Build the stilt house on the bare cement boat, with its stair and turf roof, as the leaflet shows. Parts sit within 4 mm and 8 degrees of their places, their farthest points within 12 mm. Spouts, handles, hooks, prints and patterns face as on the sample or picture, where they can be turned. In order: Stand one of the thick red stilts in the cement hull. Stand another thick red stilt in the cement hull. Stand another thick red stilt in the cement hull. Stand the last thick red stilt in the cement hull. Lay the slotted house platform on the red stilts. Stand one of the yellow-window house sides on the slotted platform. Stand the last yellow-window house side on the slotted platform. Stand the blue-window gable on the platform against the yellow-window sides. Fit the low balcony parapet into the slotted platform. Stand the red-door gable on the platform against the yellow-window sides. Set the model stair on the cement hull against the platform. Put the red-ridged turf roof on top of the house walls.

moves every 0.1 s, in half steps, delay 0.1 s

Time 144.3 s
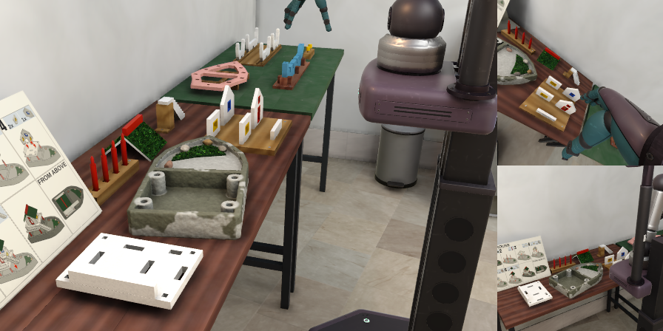C525 R544570634500600500404500529096t515488623i521606624m504606625r487607622l472604602e595464564

hold
B504502500
B511507500
R497500499 B517510500
B514509500
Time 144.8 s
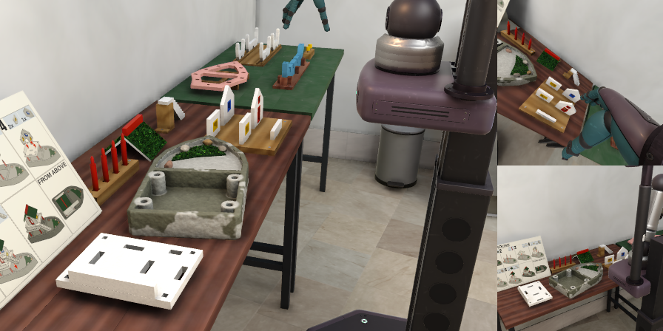C525 R540570633500600500404500529096t515488623i521606624m504606625r487607622l472604602e591464563

hold
hold
hold
hold
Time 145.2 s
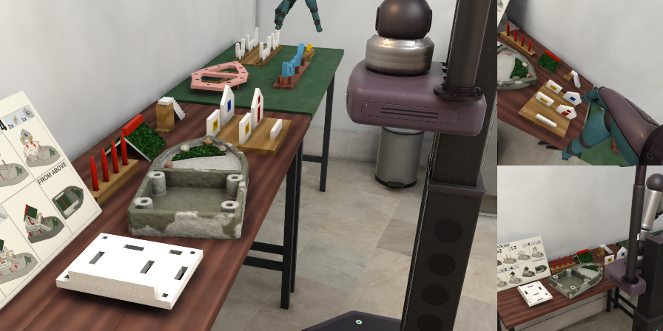C525 R538570632500600500404500529096t515488623i521606624m504606625r487607622l472604602e589464563

hold
hold
hold
hold
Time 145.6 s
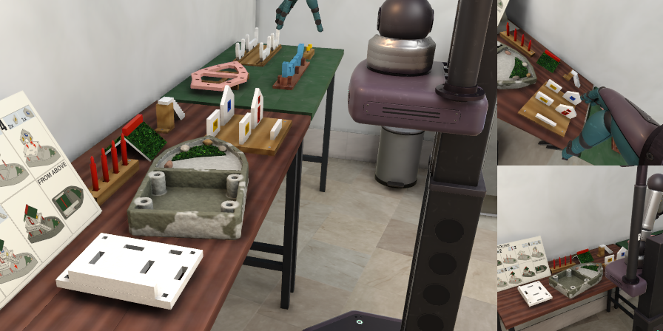C525 R538570632500600500404500529096t515488623i521606624m504606625r487607622l472604602e589464563

hold
R502506499
R502516499e500516500
R502530499e500532500
R499544498e499546498
R499554498e501554502
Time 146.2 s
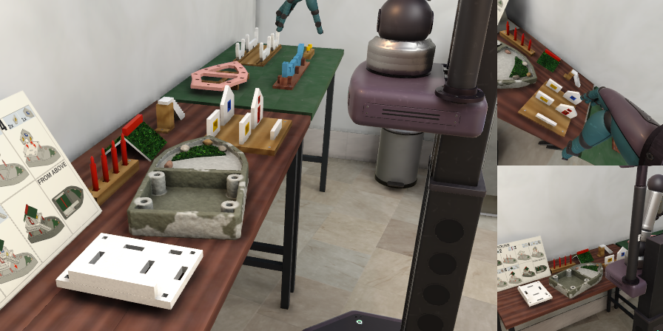C525 R538574632500600500404500529096t515488623i521606624m504606625r487607622l472604602e589468563

R499564498e500558506
R502566499e501560508
R502564499e500558504
R502560499e501558502
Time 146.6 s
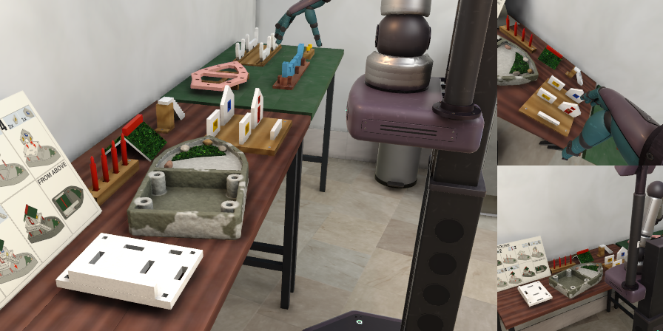C525 R538583632500600500404500529096t515488623i521606624m504606625r487607622l472604602e589477564

R502554499e499556498
R500554500e500556500
R500552500e499556498
R500554500e499556498
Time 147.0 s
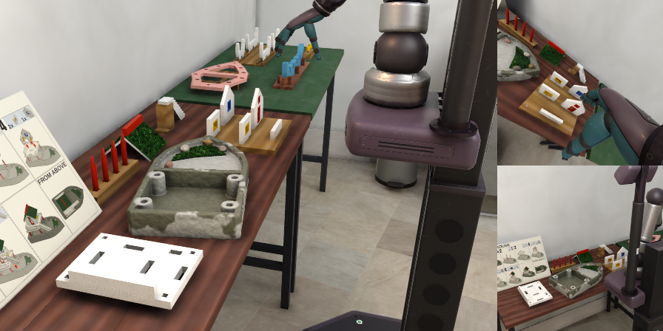C525 R538593632500600500404500529096t515488623i521606624m504606625r487607622l472604602e589486564

R501556497e500558500
R501556497e500556500
R501556497e500556500
R500554500e500556500
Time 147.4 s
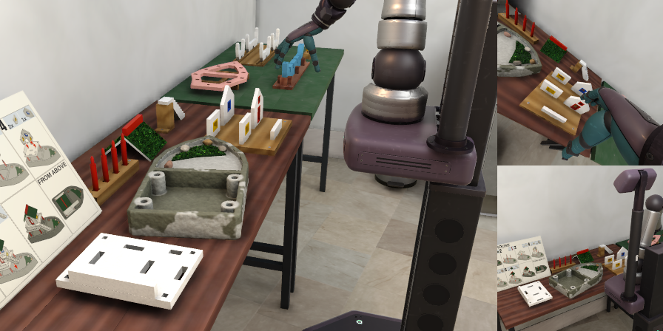C525 R538602632500600500404500529096t515488623i521606624m504606625r487607622l472604602e589495564

R500554500e500556500
R500554500e500556500
R502554499e500556500
R502552499e499556498
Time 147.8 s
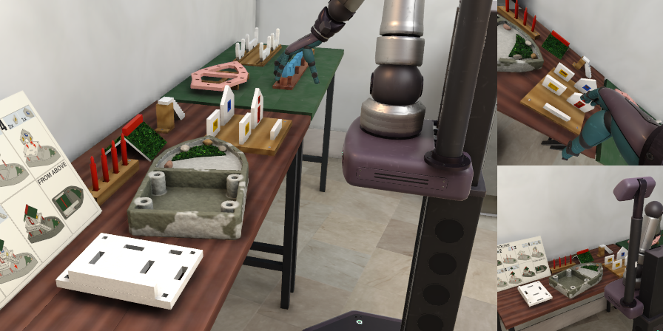C525 R538610632500600500404500529096t515488623i521606624m504606625r487607622l472604602e589504564

R502548499e500554494
R502536499e498548490
R499522498e499532492
hold
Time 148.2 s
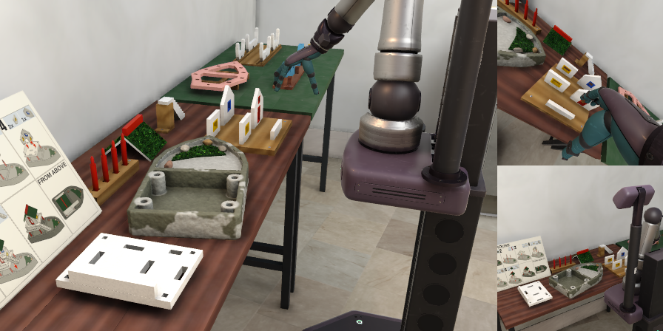C525 R538617632500600500404500529096t515488623i521606624m504606625r487607622l472604602e589512563

R499504498
hold
R502502499
hold
hold
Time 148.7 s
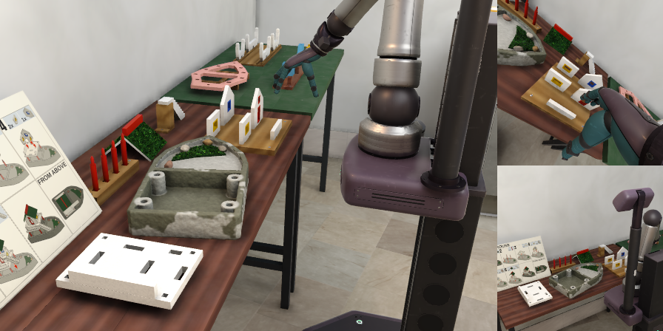C525 R538618632500600500404500529096t515488623i521606624m504606625r487607622l472604602e589512563

hold
Rr500497501
Ri501500500m501500500r500476499l501488505
Ri502500500m502500500r501442481l505457504
Ri502500500r502441455l507438480
Rr503464451l505451456
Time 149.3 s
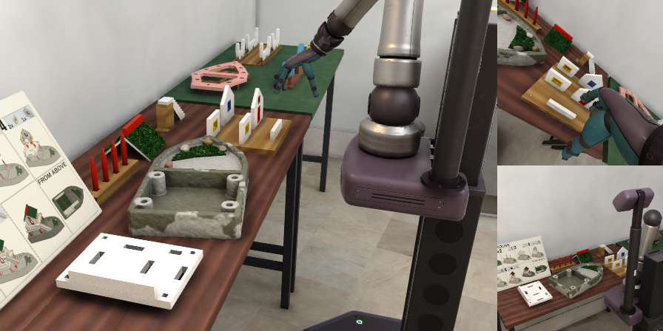C525 R538618632500600500404500529096t515488623i523605624m505606625r488561612l475573609e589512563

Rl503479459
hold
Rl500501492
R497500497t500508501i500489501m500492500r500500495l500501495
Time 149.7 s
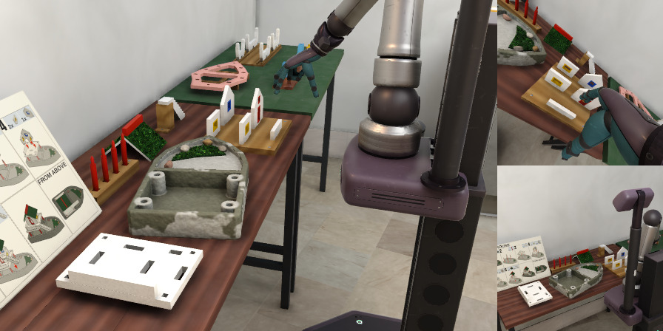C525 R538618632500600500404500529096t515488623i523606624m506606625r490540571l479538564e589512563

R483500490t500511501i500485501m500488500
R464500480500502500500t500514501i501487500m500488500
R439498466500504500500t500512500i501489500m500488500
R417498454500506500500t500512500i500488500m500488500
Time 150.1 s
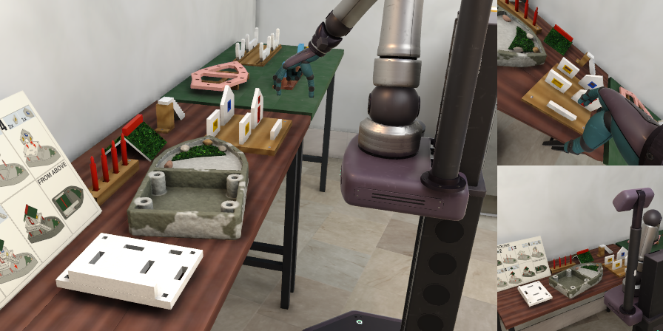C525 R535618630500600500404500529076t515501624i524590625m506594625r490540566l479539559e588512562

R394500441500506500500t500513500i500488500m501488500
R381500434500506500500t500512500i500488500m501488500
R373500430500508500500t500511500i500495500m500488500
R369498428501508502500t500508500i500495500m500495500
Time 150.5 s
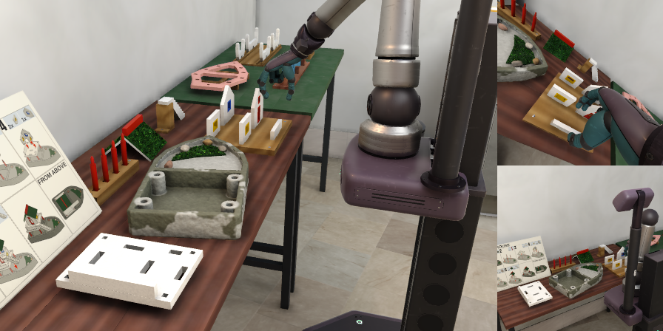C525 R518618622501600500405501532045t515516624i524575625m507578625r490540566l479539559e583512560

R369498428501508502500t500502500m500495500
R369498428501508502500t500499500i500499500m500499500
R369498428501508502500t500506499i500496499m500495499r500500499
R367498426501508502500t500501500i500499500m500499500r500501500
